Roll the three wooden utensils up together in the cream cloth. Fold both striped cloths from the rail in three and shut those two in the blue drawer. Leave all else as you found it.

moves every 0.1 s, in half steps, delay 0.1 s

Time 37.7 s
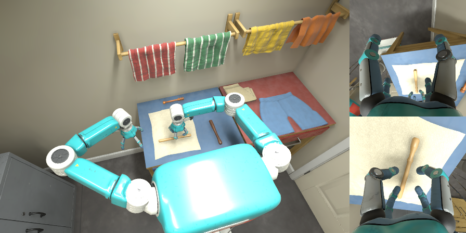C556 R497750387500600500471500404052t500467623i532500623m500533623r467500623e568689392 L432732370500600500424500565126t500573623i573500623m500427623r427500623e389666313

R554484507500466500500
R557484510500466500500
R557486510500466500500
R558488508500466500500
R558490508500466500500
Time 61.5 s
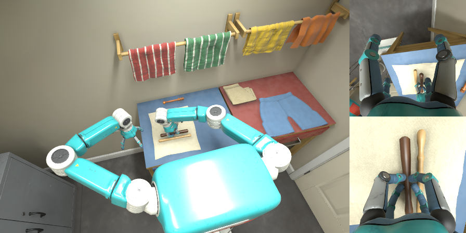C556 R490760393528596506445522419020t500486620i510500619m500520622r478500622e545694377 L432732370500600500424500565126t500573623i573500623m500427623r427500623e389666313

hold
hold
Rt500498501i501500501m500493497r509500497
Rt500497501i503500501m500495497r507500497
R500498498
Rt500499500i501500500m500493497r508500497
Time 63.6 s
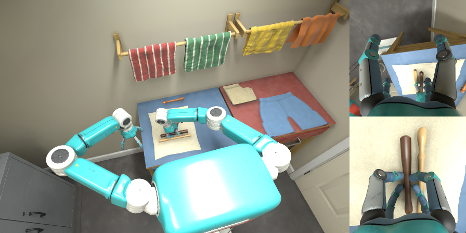C556 R490761393528596506445521420031t500479619i514500618m500523621r476500621e545697377 L432732370500600500424500565126t500573623i573500623m500427623r427500623e389666313

Rt500493503i505500503r494500502
Ri505500502r494500501
Ri505500502m500500501
hold
Rt500499500
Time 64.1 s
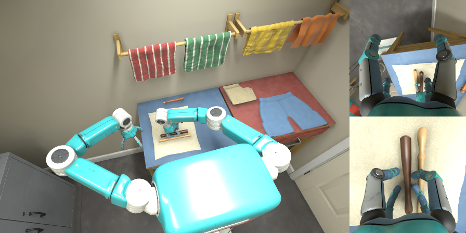C556 R490761393528596506445521420040t500470623i520500621m500523623r468500623e545697377 L432732370500600500424500565126t500573623i573500623m500427623r427500623e389666313

Ri501500501
R500494498i501500501
R500490498i501500501
R500484498i501500501
R499482498
R499480498
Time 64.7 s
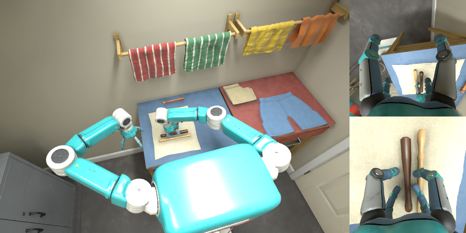C556 R490759393528596506445521420041t500469623i523500623m500523623r467500623e545696377 L432732370500600500424500565126t500573623i573500623m500427623r427500623e389666313

R499480498
R500484498
R500488498
hold
hold
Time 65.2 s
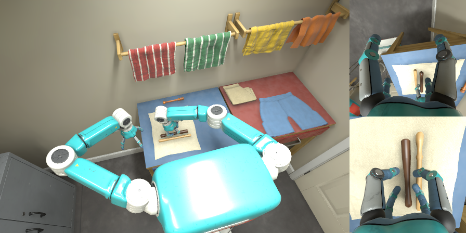C556 R489756393528596506444521420041t500469623i523500623m500523623r467500623e545694378 L432732370500600500424500565126t500573623i573500623m500427623r427500623e389666313

hold
R500496498500500502500t500493500i514500500m500515500r495500500
R501496496499500504500t500485500i523500500m500523500r486500500
R503496497498498508500t500481500i526500500m500526500r482500500
R503498495498498510500
R503496495497498512500
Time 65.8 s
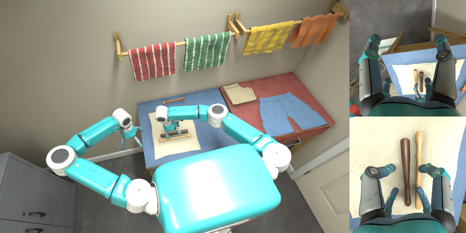C556 R489756393525597506444519419072t500456623i542500624m500542624r457500623e547694379 L432732370500600500424500565126t500573623i573500623m500427623r427500623e389666313

R502496492497498514500
R504496493496498516500
R503496495497498514500
R503498495497498514500
R504498493497498514500
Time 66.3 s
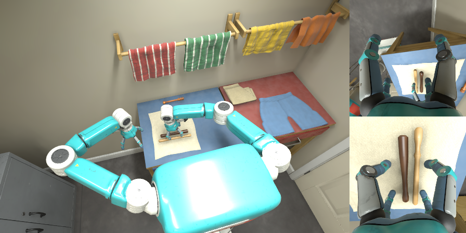C556 R490755392513599503444510418089t500449623i551500623m500551623r449500623e555696384 L433732370500600500424500565126t500573623i573500623m500427623r427500623e389666313

R503496495497498514500
R503496495497498512500
R501496494498498508500
R501496496499500506500
R501498496499500504500
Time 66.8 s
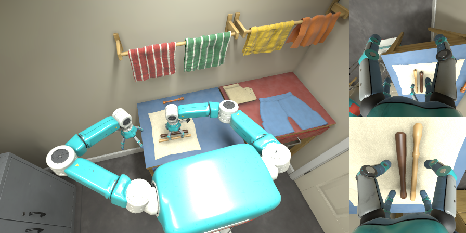C556 R490755390502600500445501416089t500449623i551500623m500551623r449500623e561698387 L432732370500600500424500565126t500573623i573500623m500427623r427500623e389666313

hold
hold
hold
R500500500
R500504498
R500510498
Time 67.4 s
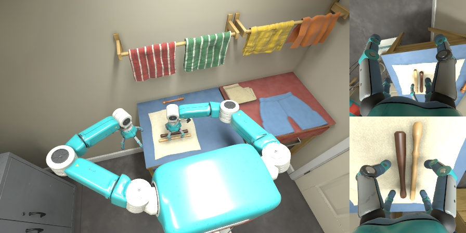C556 R490756390500600500445500416089t500449623i551500623m500551623r449500623e562698388 L432732370500600500424500565126t500573623i573500623m500427623r427500623e389666313

R500514498
R500516498
R500516498
R500516498
R500516498
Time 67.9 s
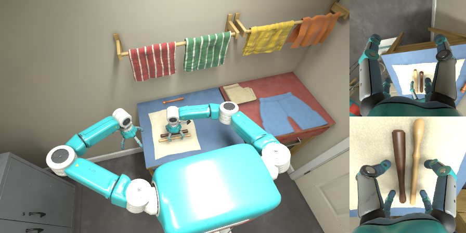C556 R490760390500600500445500416089t500449623i551500623m500551623r449500623e562701387 L432732370500600500424500565126t500573623i573500623m500427623r427500623e389666313

R500512498
R500506500
R500502500
hold
hold
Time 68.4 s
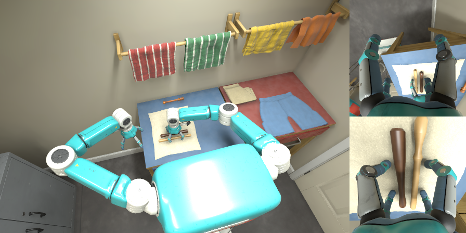C556 R490763390500600500445500416089t500449623i551500623m500551623r449500623e562702386 L432732370500600500424500565126t500573623i573500623m500427623r427500623e389666313

hold
Rt500510500i492500500m500492500r509500500
Rt500514500i488500500m500488500r512500500
Ri488500500m500488500r512500500
Rt500503500i496500500m500496500r503500500
Rt500504499i493500499m500493499r507500499
Rt500503500i496500500m500496500r503500500
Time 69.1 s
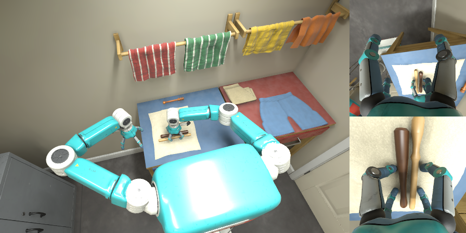C556 R490763390500600500445500416066t500461623i540500623m500540623r460500623e562702386 L432732370500600500424500565126t500573623i573500623m500427623r427500623e389666313

Rt500504500i495500500m500495500r505500500
Ri495500499m500495499r504500500
Rt500505499i492500498m500492498r508500499
hold
Rt500506499i492500499m500493499r508500499
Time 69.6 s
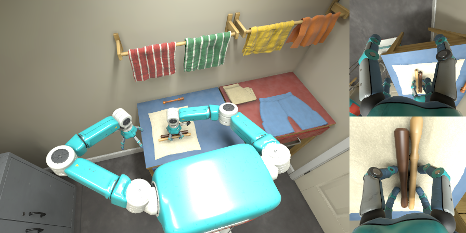C556 R490763390500600500445500416057t500464623i535500623m500535623r464500623e562702386 L432732370500600500424500565126t500573623i573500623m500427623r427500623e389666313

Ri493500499
Ri494500499
Rt500503500i496500500m500496500r505500499
Rt500502500i498500500m500498500r503500499
Rt500501500i499500500m500499500r502500500
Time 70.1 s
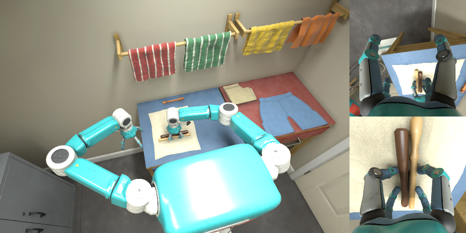C556 R490762390500600500445500416054t500466623i534500623m500534623r466500623e562702386 L432732370500600500424500565126t500573623i573500623m500427623r427500623e389666313

Rt500501500m500499500r501500500
Rt500501500i499500500m500499500r501500500
Rt500501500i499500500m500499500r501500500
Rt500499500i501500500m500501500r499500500
Rt500497500i503500500m500503500r497500500
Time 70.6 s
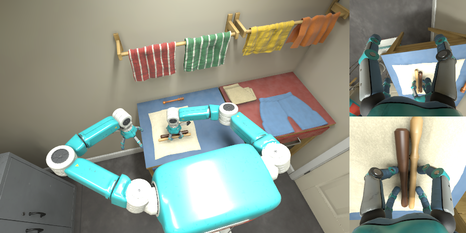C556 R490763390500600500445500416055t500466623i534500623m500535623r465500623e562702386 L432732370500600500424500565126t500573623i573500623m500427623r427500623e389666313

Rt500496500i504500500m500504500r496500500
Rt500495500i505500500m500505500r495500500
Ri504500500
Rr498500500
hold
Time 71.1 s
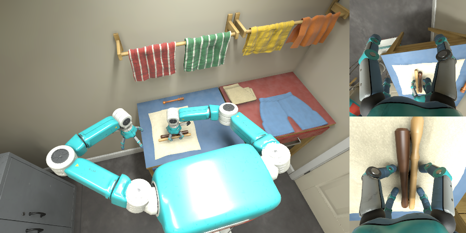C556 R490763390500600500445500416066t500460623i539500623m500539623r460500623e562702386 L432732370500600500424500565126t500573623i573500623m500427623r427500623e389666313

hold
R500488498
R500480498
R502470500
R504466501
R507462504504502501500
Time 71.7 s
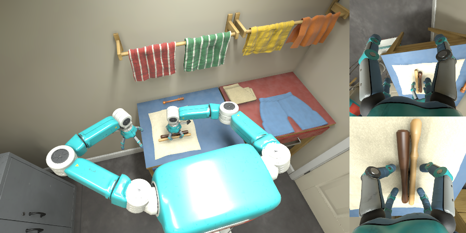C556 R490759390500600500445500416067t500460623i540500623m500540623r460500623e562700387 L432732370500600500424500565126t500573623i573500623m500427623r427500623e389666313

R512460509508506502500
R529458524510508502500
R546462538512510503500
R557466552512510503500
R560472555510508502500
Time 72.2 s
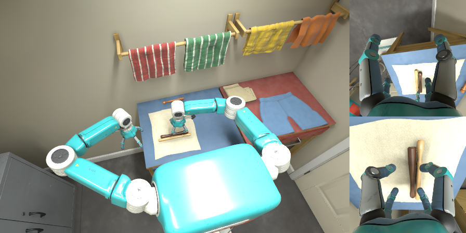C556 R498749397498600508440505420067t500460623i540500623m500540623r460500623e569695391 L432732370500600500424500565126t500573623i573500623m500427623r427500623e389666313

R552478546508508502500
R541484535506506501500
R522490518504502501500
R507496506
hold
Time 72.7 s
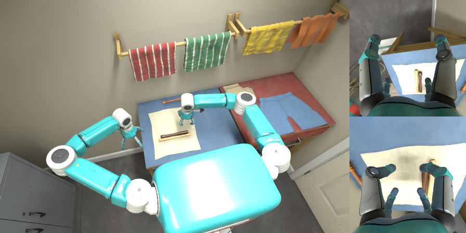C556 R508745407497599514436508424067t500460623i540500623m500540623r460500623e582692395 L432732370500600500424500565126t500573623i573500623m500427623r427500623e389666313

hold
hold
hold
B500500505
B500500518
B500500537
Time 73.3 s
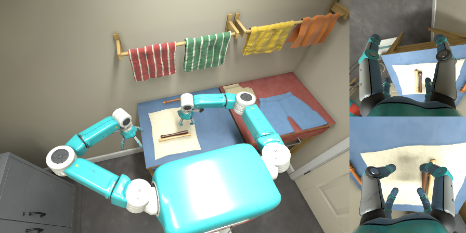C556 R507745407497599513437509423067t500460623i540500623m500540623r460500623e581692395 L432732369500600500424500565126t500573623i573500623m500427623r427500623e389666313

R499496496 B500501551
R497496497 L497498495 B500503555
B500505552
L500498500 B500506540
R502498501 B500508520
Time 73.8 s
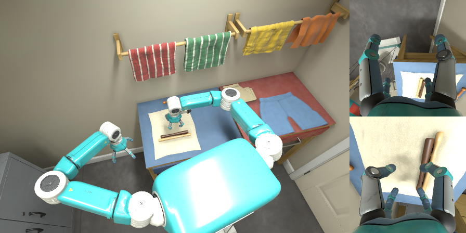C556 R488745401495599513451509413067t500460623i540500623m500540623r460500623e564692403 L421732350500600500413500550126t500573623i573500623m500427623r427500623e389666289

hold
R505498498 L503496499
L503496499
hold
hold
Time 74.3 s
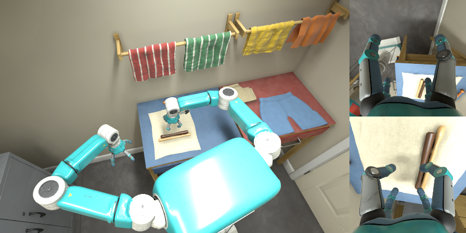C556 R487745400494599513453509412067t500460623i540500623m500540623r460500623e562692404 L421732349500600500413500548126t500573623i573500623m500427623r427500623e389666284

hold
B500500500
E495500
E486500
E481500
